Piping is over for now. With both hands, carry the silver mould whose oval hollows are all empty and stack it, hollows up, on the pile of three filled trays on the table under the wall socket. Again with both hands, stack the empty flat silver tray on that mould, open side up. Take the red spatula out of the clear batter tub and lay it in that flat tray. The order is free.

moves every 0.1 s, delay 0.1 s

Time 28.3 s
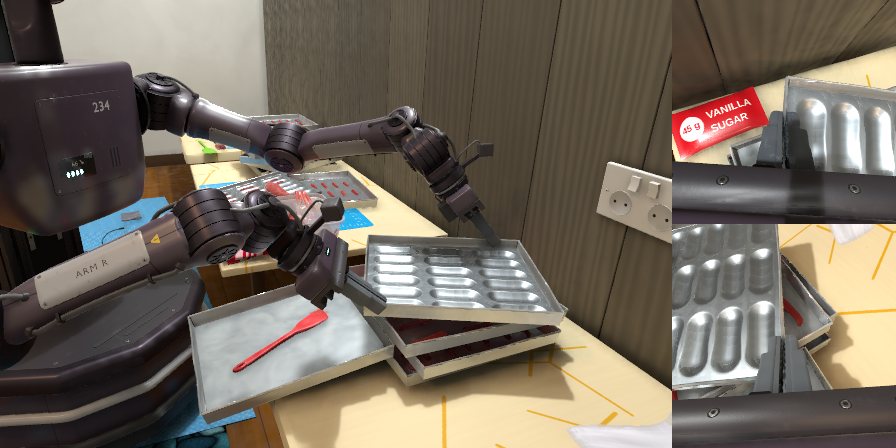C523 R517595397579561501491513401002e396584365 L575595452563576484491487401002e472565510

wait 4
R500503500 L499503500
R500506500 L499506500
R500507500 L499506499
R500505500 L499504499
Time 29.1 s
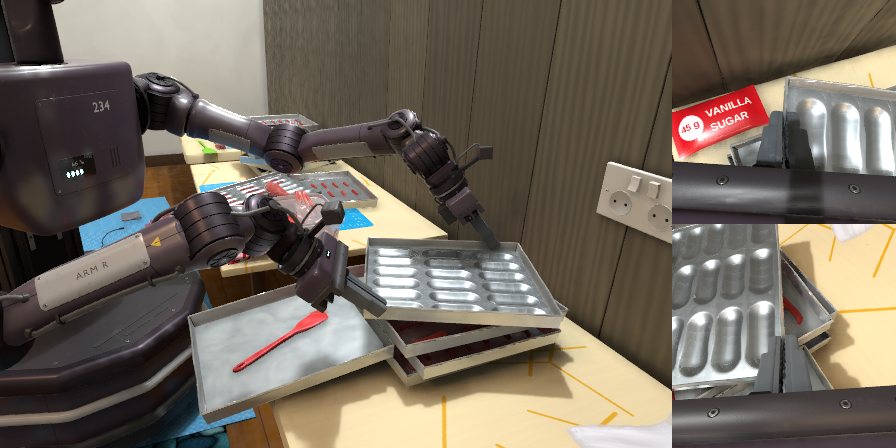C523 R517597397579561501491513401002e396584365 L575597452563576484491487401002e472566511

R499504500 L499503499
R499503501501500500526 L499503499500500500526
hold
hold
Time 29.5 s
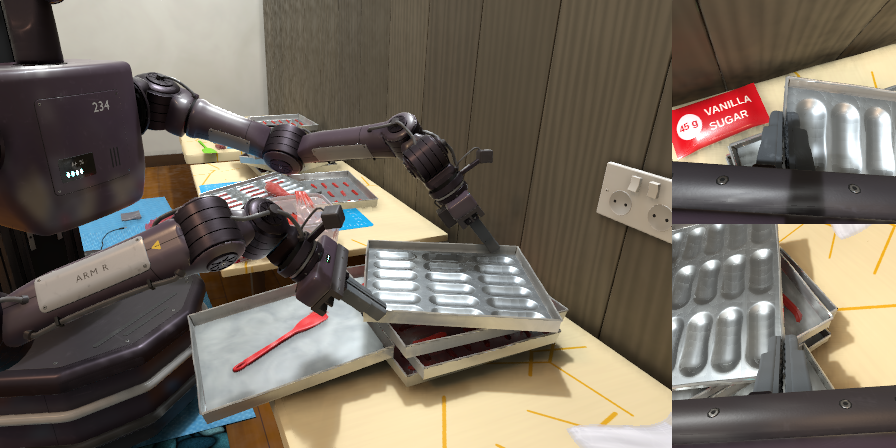C523 R517598397579561501491514401002e396585365 L575599452563576484491487401002e472566510

hold
hold
R500501499
R500500499 L500499501
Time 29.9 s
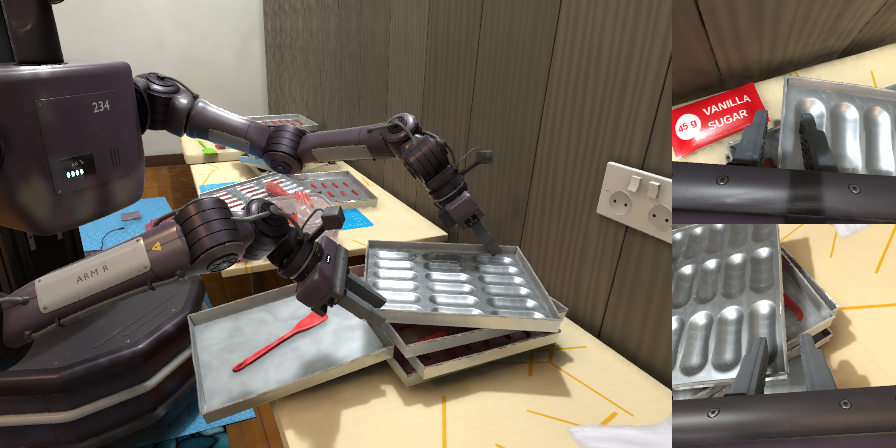C523 R517598397579561501491514401028e396585365 L575599452563576484491487401028e472566510

R498497499 L499497501
R497493499 L498493501
R495488498 L496486502
R493483498 L494481503
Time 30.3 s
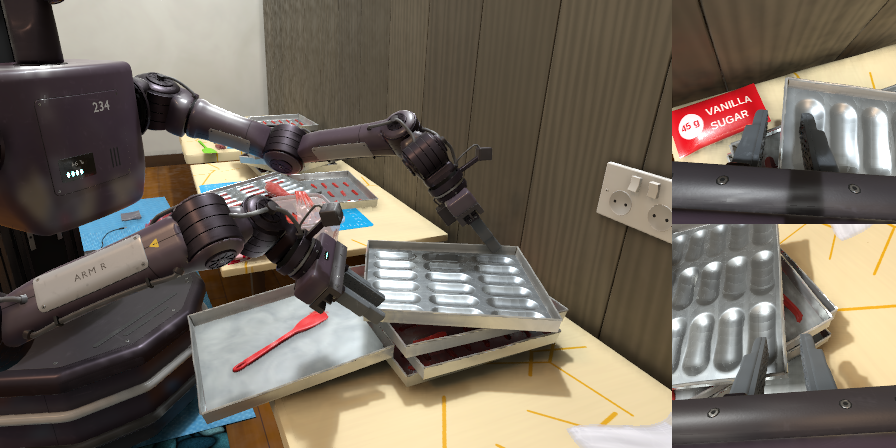C523 R517596397579561502491514401028e396585365 L575597452563576484491486401028e472566511

R490482496500499499500 L491479503499500501500
R486484494500498499500 L487478502498501502500
R478492490500496498500 L478482500496502505500
R474500487500494497500 L471487498494502507500e498506495
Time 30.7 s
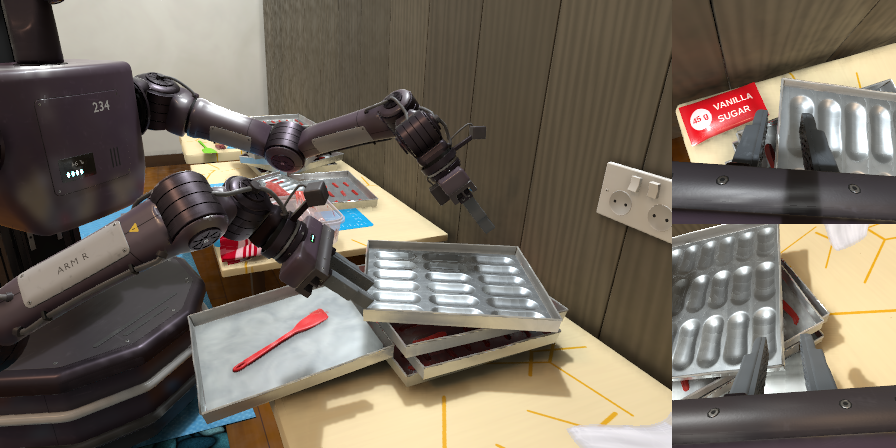C523 R511588395580560503494514401028e395584363 L570587453561577481490484402028e472565512

R480505489501495497500 L476494497495501505500
R489505494501497498500 L486498498497501503500
R493505496500498499500e491498494 L490501499498501503500
R493504496500498498500 L491500498498501503500
